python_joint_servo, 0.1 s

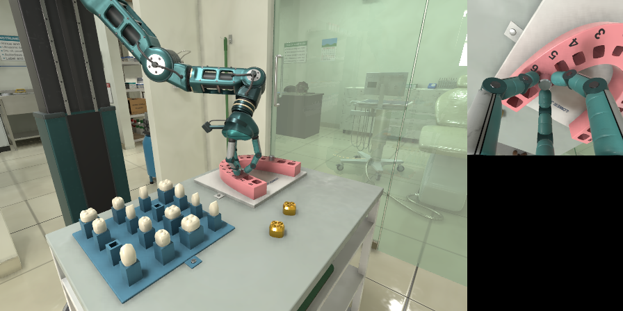R joints -30 32 54 -36 -104 -67, 491 166 62, -1 1 -100, -5 100 1, 19, tips 0 -18 153, 16 9 152, -15 9 152. Torso joints 825. Base. Camera 875 -359 321, -58 75 -32, 79 61 -2
arm.servo_j([-0.521, 0.565, 0.941, -0.622, -1.814, -1.161])
arm.gripper.move(0.019)
arm.move_thumb(0.000, -0.018, 0.153)
arm.move_index(0.016, 0.009, 0.152)
arm.move_middle(-0.015, 0.009, 0.152)
torso.move(0.825)
base.move(0.000, 0.000, 0.000)

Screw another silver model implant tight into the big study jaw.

arm.servo_j([-0.540, 0.425, 1.183, -0.693, -1.580, -1.613])
arm.gripper.move(0.022)
arm.move_thumb(0.000, -0.019, 0.152)
arm.move_index(0.017, 0.010, 0.152)
arm.move_middle(-0.016, 0.009, 0.152)
